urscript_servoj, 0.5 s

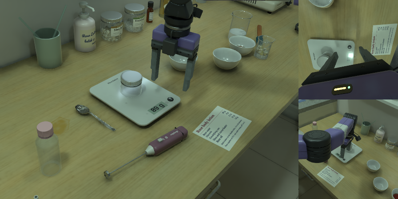R joints 4 95 -102 74 -83 80 -81, 849 310 833, 1 0 -100, -50 -87 0, 81. Torso joints 307. Camera 98 449 1335, 79 -9 -60, -6 -100 7
servoj([0.0664, 1.6513, -1.7787, 1.2954, -1.4441, 1.3934, -1.4117])
rq_move(66)
set_torso([0.307])

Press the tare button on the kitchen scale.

servoj([0.0785, 1.6136, -1.8032, 1.3062, -1.4683, 1.3599, -1.4113])
